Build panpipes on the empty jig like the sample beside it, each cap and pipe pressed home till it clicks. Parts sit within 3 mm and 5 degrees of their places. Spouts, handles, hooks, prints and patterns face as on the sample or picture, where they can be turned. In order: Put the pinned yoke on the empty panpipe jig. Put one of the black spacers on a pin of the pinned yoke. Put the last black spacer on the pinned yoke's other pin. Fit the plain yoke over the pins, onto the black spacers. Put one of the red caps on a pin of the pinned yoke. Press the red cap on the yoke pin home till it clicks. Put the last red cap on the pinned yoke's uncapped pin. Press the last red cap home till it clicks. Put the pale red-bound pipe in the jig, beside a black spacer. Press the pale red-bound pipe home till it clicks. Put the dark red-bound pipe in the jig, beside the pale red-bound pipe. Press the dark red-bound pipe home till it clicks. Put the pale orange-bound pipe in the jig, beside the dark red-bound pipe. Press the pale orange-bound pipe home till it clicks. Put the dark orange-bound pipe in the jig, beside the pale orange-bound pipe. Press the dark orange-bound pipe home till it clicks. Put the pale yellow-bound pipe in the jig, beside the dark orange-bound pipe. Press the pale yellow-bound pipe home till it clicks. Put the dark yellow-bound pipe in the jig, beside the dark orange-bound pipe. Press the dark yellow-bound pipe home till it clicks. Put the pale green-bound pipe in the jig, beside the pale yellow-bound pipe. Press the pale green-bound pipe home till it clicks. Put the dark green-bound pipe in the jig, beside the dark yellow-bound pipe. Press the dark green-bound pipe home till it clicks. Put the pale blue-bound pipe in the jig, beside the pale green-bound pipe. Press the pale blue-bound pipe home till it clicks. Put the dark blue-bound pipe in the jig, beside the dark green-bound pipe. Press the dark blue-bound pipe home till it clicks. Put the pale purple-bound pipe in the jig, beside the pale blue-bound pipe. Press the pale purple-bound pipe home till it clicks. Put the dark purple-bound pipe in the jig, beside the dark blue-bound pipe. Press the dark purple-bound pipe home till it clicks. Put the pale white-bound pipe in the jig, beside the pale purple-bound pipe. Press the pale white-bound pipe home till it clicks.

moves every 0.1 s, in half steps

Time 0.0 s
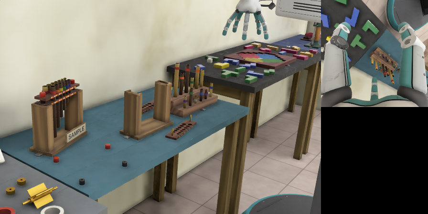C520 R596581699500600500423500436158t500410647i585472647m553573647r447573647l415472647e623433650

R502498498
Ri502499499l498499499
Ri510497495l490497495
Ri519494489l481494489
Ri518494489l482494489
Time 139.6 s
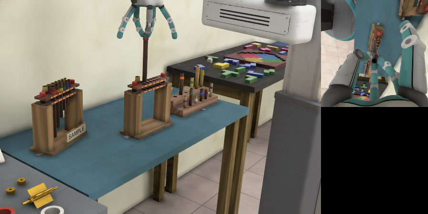C520 R493568595500600500480500598011t500487646i589471645m508511646r492511646l411471645e547426561

R500510498
R502510498
R502508498
R504508501
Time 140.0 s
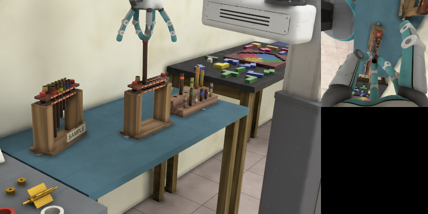C520 R493570595500600500480500598011t500487646i589471645m508511645r492510645l411471645e546427562

R504512501t500510495m494494496r507494495
R502498500t500512493m493493495r507493495
R502496498t500513492
Rm493492494
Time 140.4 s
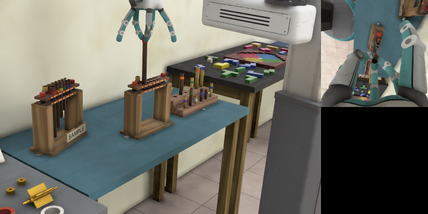C520 R493570595500600500480500598011t500487646i589471645m508511646r492510645l411471645e546427562

hold
Rt500512493m493491494
hold
R504496499
R504490499
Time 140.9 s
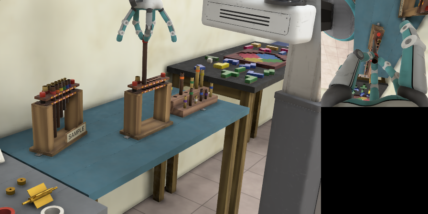C520 R493570595500600500480500598011t500487646i589471645m508511646r492510645l411471645e546427562

R504482501
R504476501
R502476498
R502486498
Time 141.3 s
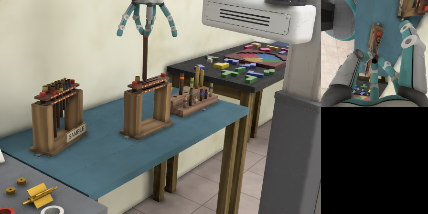C520 R493566595500600500480500598011t500487646i589471645m508511646r492510645l411471645e548425561

R502494500
hold
hold
hold
R502502500t500513492r507492494
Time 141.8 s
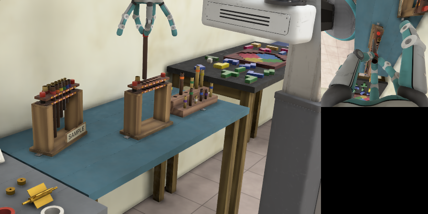C520 R493566595500600500480500598011t500487646i589471645m508511646r492510645l411471645e549425560

R502508500
R502510502
R502508502
R502508500
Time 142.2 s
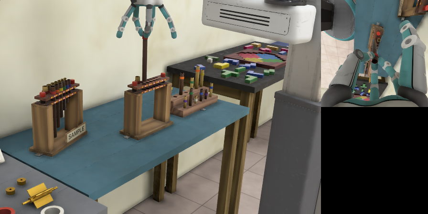C520 R493568596500600500480500598011t500487646i589471645m508511646r492510645l411471645e547426561

R502510500
R502510500
R502510500
R502508500
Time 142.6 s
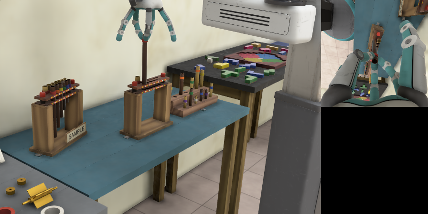C520 R493570596500600500480500598011t500487646i589471645m508511646r492510645l411471645e546427562

R502508500
R504498499
hold
hold
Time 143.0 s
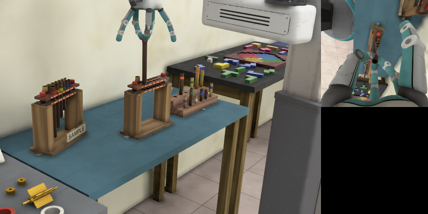C520 R493570596500600500480500598011t500487645i589471645m508511646r492511645l411471645e546427563

Rm492490493
hold
hold
R502490498
R502480498
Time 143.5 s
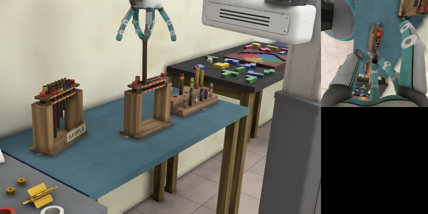C520 R493569596500600500480500598011t500487645i589471645m508511646r492511645l411471645e546427562

R502476500
R502478500
R502486500
hold
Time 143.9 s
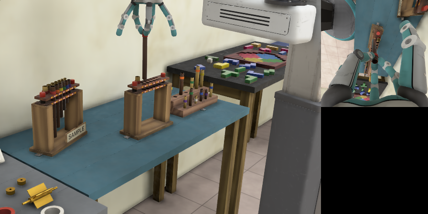C520 R492566596500600500480500598011t500487645i589471645m508511646r492511645l411471645e548425561

hold
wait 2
R502502500
R502508502
R501510504
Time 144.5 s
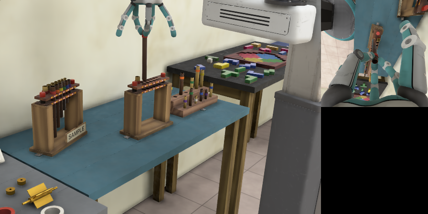C520 R492567596500600500480500598011t500487645i589471645m508511646r492511645l411471645e548426561

R501508504
R502508502
R502508500m492489493r507493495
R502508500
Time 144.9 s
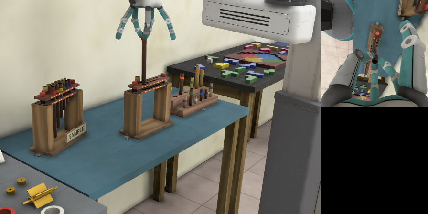C520 R492569597500600500480500598011t500487645i589471645m508511646r492511645l411471645e546427562

R502510500
R502510498
R502510498
R504508499
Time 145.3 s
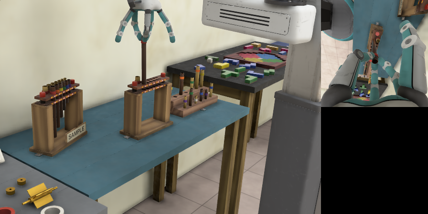C520 R492572597500600500480500598011t500487645i589471645m508511646r493511645l411471645e544428563

hold
hold
R502498500
hold
R502506500
